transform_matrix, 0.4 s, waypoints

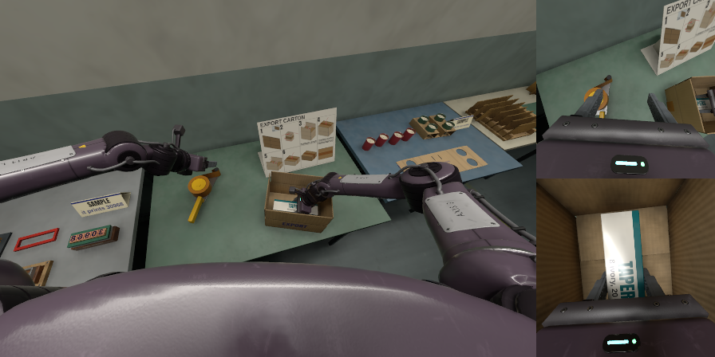R 473 -114 31, 4 37 -93, 99 -11 0, 55. L 527 252 323, 59 -15 -79, -25 -97 0, 81. Base. Camera 126 3 845, 54 1 -84, 2 -100 0
right matrix: 0.100 0.994 0.038 0.473 0.922 -0.107 0.372 -0.114 0.374 -0.002 -0.928 0.031; gripper: 0.055
left matrix: 0.766 -0.248 0.593 0.527 -0.197 -0.969 -0.151 0.252 0.612 -0.001 -0.791 0.323; gripper: 0.081
base: 0.000 0.000 0.000

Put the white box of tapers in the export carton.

right matrix: 0.100 0.994 0.039 0.473 0.923 -0.108 0.370 -0.113 0.372 -0.001 -0.928 0.029; gripper: 0.079
left matrix: 0.766 -0.248 0.593 0.527 -0.198 -0.969 -0.150 0.252 0.612 -0.003 -0.791 0.323
